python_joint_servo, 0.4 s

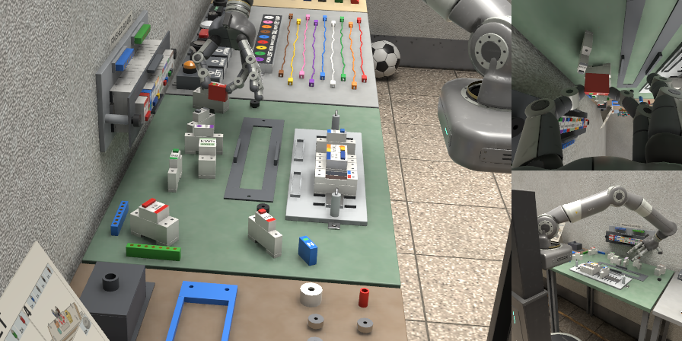R joints 41 61 1 61 5 99 109, 646 -281 135, 15 64 -75, -98 21 -1, 37, tips 0 -31 175, 30 95 177, 0 29 177, -30 95 176. Torso joints 822. Camera 418 1530 837, 7 -89 -45, -100 -9 4
arm.servo_j([0.712, 1.057, 0.025, 1.059, 0.085, 1.721, 1.906])
arm.gripper.move(0.037)
arm.move_thumb(0.000, -0.031, 0.175)
arm.move_index(0.030, 0.095, 0.177)
arm.move_middle(0.000, 0.029, 0.177)
arm.move_ring(-0.030, 0.095, 0.176)
torso.move(0.822)

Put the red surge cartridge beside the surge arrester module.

arm.servo_j([0.631, 1.130, 0.106, 0.915, -0.417, 2.114, 1.416])
arm.gripper.move(0.022)
arm.move_thumb(0.000, 0.000, 0.162)
arm.move_index(0.030, 0.094, 0.177)
arm.move_middle(0.000, -0.018, 0.154)
